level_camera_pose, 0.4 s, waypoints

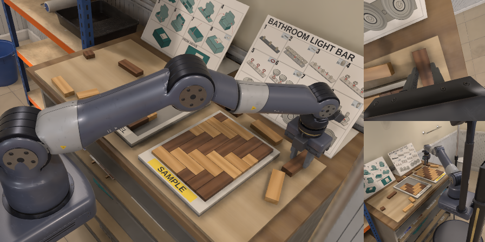R 394 702 690, 11 99 8, 64 0 -77, 34. Base. Camera 741, 5 65 76, 100 -8 0
R599675423511599508564500423034 B500500500

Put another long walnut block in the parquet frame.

R597667423511599508564500423000
